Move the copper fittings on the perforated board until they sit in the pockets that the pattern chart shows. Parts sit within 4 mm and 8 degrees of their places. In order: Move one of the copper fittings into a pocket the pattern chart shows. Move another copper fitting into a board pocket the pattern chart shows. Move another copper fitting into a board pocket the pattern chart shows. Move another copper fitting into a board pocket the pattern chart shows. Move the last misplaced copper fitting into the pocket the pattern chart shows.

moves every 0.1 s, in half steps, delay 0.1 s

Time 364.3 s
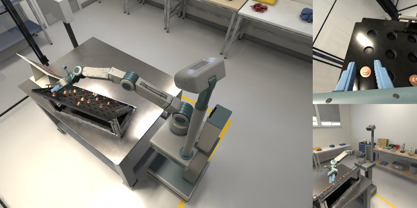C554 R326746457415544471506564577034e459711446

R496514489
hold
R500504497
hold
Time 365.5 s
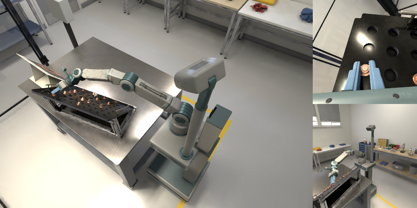C554 R325748455415544470506564577015e458711445

R525480536498500496500
R540500543496500489500
R553526545495502484500
R559542545496502482500
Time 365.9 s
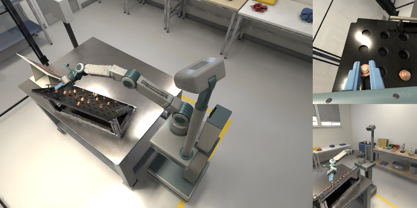C554 R332746463417547470509565576015e461708448

R558550539494502481500
R557556538494502481500
R545554524495502484500
R526550505495500486500
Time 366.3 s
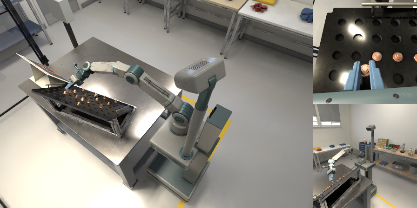C554 R343756471423556470519566573015e466703452

R508538489497500490500
R498524489
R498510493
hold
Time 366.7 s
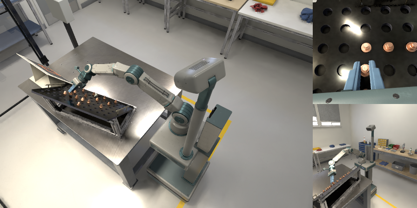C554 R345763469426560469523566572015e466704452

hold
hold
R500504497
R498508493
R494510491
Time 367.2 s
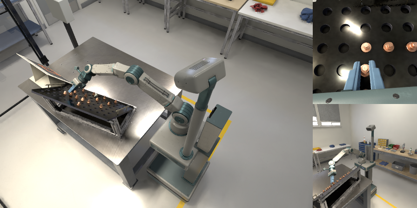C554 R345763469426560469523566572015e465704452

R495506494500502503500
R496504495501506508500
R499506494505512514500
R501504496504514515500
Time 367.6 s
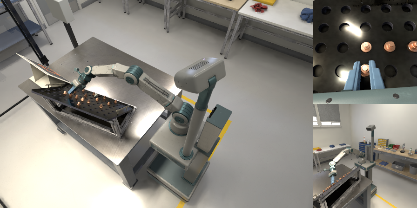C554 R344765468424558470522566572015e466704452

R504502495505512514500
R504502498503508510500
R502502497502504504500
hold
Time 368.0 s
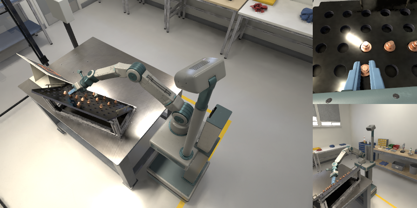C554 R344766467417551479522566572015e469699454

hold
R498500499500500500519
hold
hold
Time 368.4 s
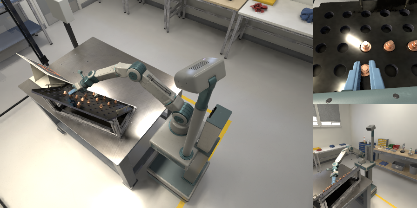C554 R344766467417551479523566572024e470699454

hold
R502498501
R504488508
R511478516
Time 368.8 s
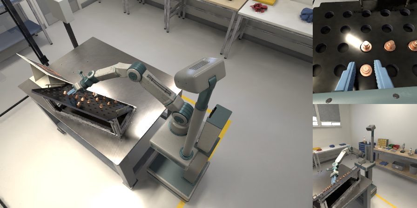C554 R344766467417551479523566572034e470699454

R520464513
R534460498498498499500
R544458471498496496500
R553464450498494493500
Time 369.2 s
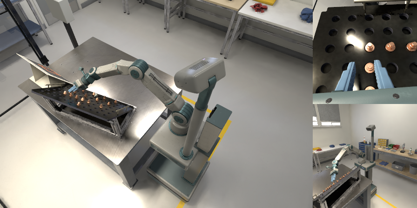C554 R349759468417551479522566572034e473694453

R555466437499494492500
R557468435498494493500
R557468435498494493500
R558468436498494493500
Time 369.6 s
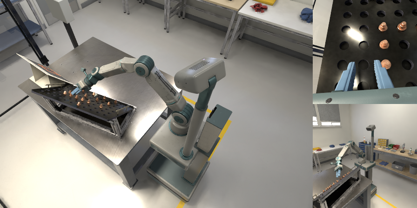C554 R360752455420555475523566571034e482683447

R557466435499494492500
R554468435499494492500
R542480444499494494500
R528494456498496496500
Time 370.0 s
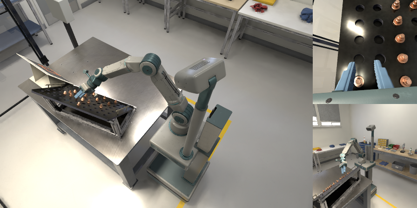C554 R370745443424558471523566572034e491673440

R513504472
R504504485
R499502494
hold
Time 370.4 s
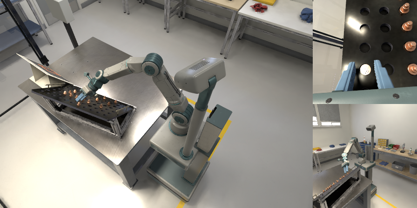C554 R373745437425559470523566571034e494670437

hold
hold
R496508495
R494516488
R494520485
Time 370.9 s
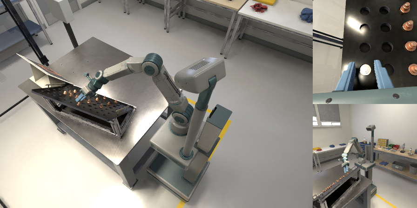C554 R372746437425559470523566571034e493670437

R496514489
R498508493
hold
hold
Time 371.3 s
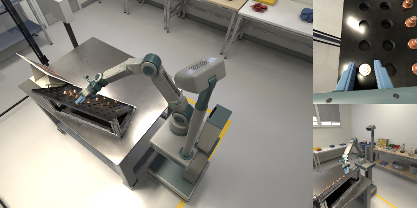C554 R371749435425559470523566571034e492672437

hold
R500500500500500500466
hold
hold
hold
